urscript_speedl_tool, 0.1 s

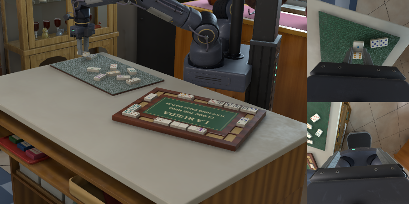R 64 397 2302, 0 100 0, 35 0 94, 110. L -297 653 2166, 0 100 0, 60 0 80, 27. Base. Camera 713, 1 38 92, 100 -3 0

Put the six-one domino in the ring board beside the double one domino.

speedl(in_tool([0.000, 0.000, 0.000, 0.00, 0.00, 0.00]), a=5) # right
rq_move(0) # right
speedl(in_tool([-0.240, -0.077, -0.010, 0.01, 0.01, -0.81]), a=5) # left
rq_move(221) # left
set_base([0.000, 0.000, 0.00])
